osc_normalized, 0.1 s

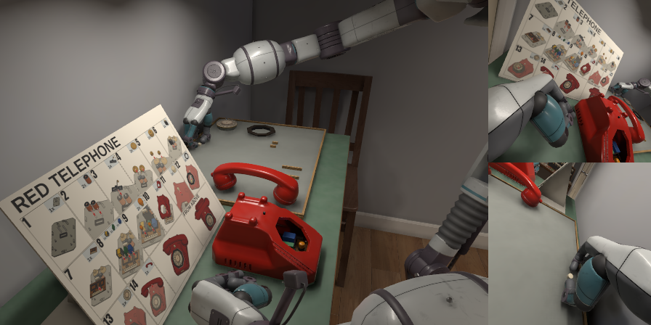R 687 -587 8, 4 3 -100, 79 61 5, 10, tips 24 37 133, 27 79 135, 9 54 93. L 774 87 47, -52 -74 -41, -84 54 8, 0, tips 29 -53 100, 26 -59 153, 8 -54 93. Base. Camera 924 523 503, -31 -84 -44, -94 34 1

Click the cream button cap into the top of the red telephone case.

[0.000, 0.000, 0.000, 0.000, 0.000, 0.000, 0.96, 0.000, 0.000, 0.000, 0.000, 0.000, 0.000, 0.000, 0.000, 0.000, 0.000, 0.000, 0.000, 0.000, 0.000, 0.000, 1.00, 0.000, 0.000, 0.000, 0.000, 0.000, 0.000, 0.000, 0.000, 0.000, 0.000, 0.000, 0.000]
